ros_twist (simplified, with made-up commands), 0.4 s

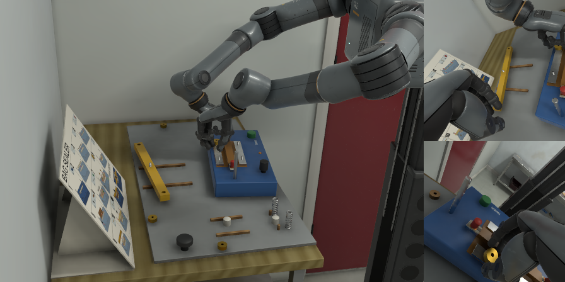R 503 -125 93, 0 1 -100, -100 -7 0, 27, tips 17 25 124, 25 68 125, 6 68 124, -13 40 67. L 520 150 207, -1 0 -100, -82 57 1, 12, tips 16 -33 124, 25 -61 125, 6 -61 124, -13 -40 67. Base. Camera 591 1430 840, -4 -90 -44, -100 3 3

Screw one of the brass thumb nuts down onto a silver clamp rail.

right_twist: {linear: {x: 0.001, y: 0.002, z: -0.005}, angular: {x: 0.00, y: -0.01, z: 1.79}}
right_gripper: {position: 0.026}
right_thumb: {thumb_x: 0.000, thumb_y: 0.000, thumb_z: 0.000}
right_index: {index_x: 0.000, index_y: 0.000, index_z: 0.000}
right_middle: {middle_x: 0.000, middle_y: 0.000, middle_z: 0.000}
right_ring: {ring_x: 0.000, ring_y: 0.000, ring_z: 0.000}
left_twist: {linear: {x: 0.000, y: 0.000, z: 0.000}, angular: {x: 0.00, y: 0.00, z: 0.00}}
left_gripper: {position: 0.012}
left_thumb: {thumb_x: 0.000, thumb_y: 0.000, thumb_z: 0.000}
left_index: {index_x: 0.000, index_y: 0.000, index_z: 0.000}
left_middle: {middle_x: 0.000, middle_y: 0.000, middle_z: 0.000}
left_ring: {ring_x: 0.000, ring_y: 0.000, ring_z: 0.000}
cmd_vel: {linear: {x: 0.000, y: 0.000}, angular: {z: 0.000}}
